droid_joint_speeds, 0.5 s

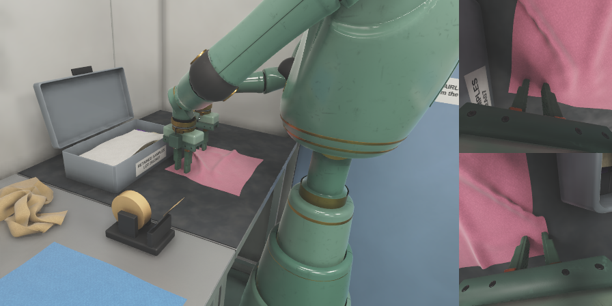R joints 22 7 -32 69 48 -102 -28, 418 -146 13, -1 0 -100, 100 -7 -1, 24. L joints 45 4 -82 58 71 -83 -20, 403 22 13, 0 0 -100, -98 22 0, 23. Torso joints 531. Base. Camera 57 779 455, 24 -88 -42, -95 -30 9

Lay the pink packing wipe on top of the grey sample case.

[0.00, 0.00, 0.00, 0.00, 0.00, 0.00, 0.00, 0.78, -0.02, 0.07, 0.04, 0.05, -0.02, 0.00, 0.21, 0.79, 0.000, 0.000, 0.000, 0.000]
